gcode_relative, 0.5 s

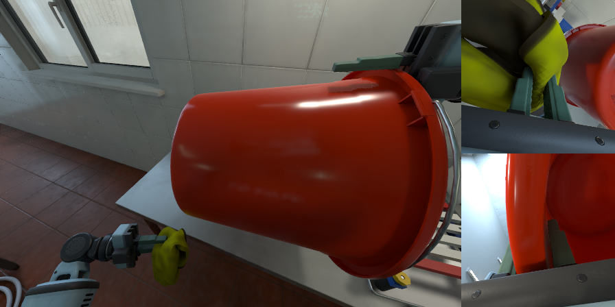R 438 -169 549, 32 94 -13, -4 -13 -99, 25. L 358 203 116, 11 -99 -10, 45 -4 89, 14. Base. Head 0 40. Camera 179 0 614, 77 0 -64, 0 -100 0

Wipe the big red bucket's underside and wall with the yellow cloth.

T1 G91 G1 X0.0 Y0.0 Z0.0 A0.0 B0.0 C0.0 S0.0
T2 G91 G1 X37.7 Y-41.2 Z103.1 A-5.3 B-8.1 C-11.4 S8.4
